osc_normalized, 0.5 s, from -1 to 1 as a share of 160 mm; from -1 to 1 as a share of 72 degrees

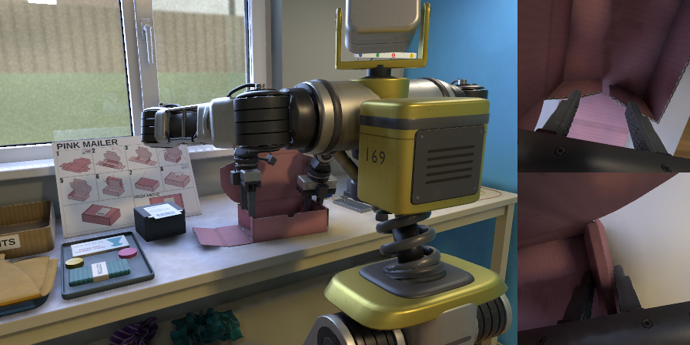R 460 -113 34, 24 4 -97, -6 -100 -5, 26. L 464 95 76, 1 -1 -100, -100 6 -1, 59. Base. Camera -527 468 420, 90 -37 -22, -39 -92 -2

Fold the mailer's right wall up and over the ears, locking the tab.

[-0.029, -0.062, 0.001, -0.171, -0.272, 0.018, 0.84, 0.000, 0.000, 0.000, 0.000, 0.000, 0.000, -0.08, 0.000, 0.000, 0.000]
